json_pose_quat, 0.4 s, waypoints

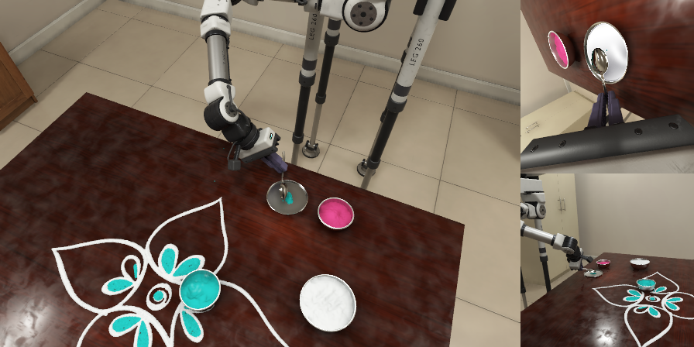R 571 -76 51, -15 65 -74, 14 -73 -67, 6. Camera 1123 112 812, -54 -24 -81, -41 91 0
{"arm": {"position": [0.571, -0.076, 0.051], "rotation": [0.356, -0.929, -0.095, 0.045], "gripper": 0.006}}

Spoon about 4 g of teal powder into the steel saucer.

{"arm": {"position": [0.572, -0.075, 0.055], "rotation": [0.457, -0.882, -0.021, 0.114], "gripper": 0.000}}
